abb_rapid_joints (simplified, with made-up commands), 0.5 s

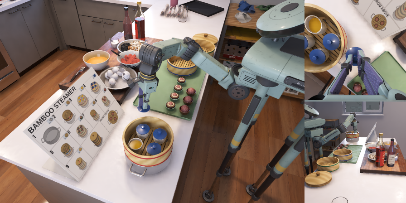R joints -20 120 -77 75 -67 103 35, 472 502 176, 6 12 -99, 92 -40 0, 12. Torso joints 599. Base. Camera 11 974 809, 48 -55 -68, -75 -66 0
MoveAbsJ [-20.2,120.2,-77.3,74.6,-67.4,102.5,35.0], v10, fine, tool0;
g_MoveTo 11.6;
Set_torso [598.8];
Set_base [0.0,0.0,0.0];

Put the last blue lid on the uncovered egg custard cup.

MoveAbsJ [-46.2,119.9,-87.2,49.1,-72.9,104.4,32.2], v300, fine, tool0;
g_MoveTo 7.1;
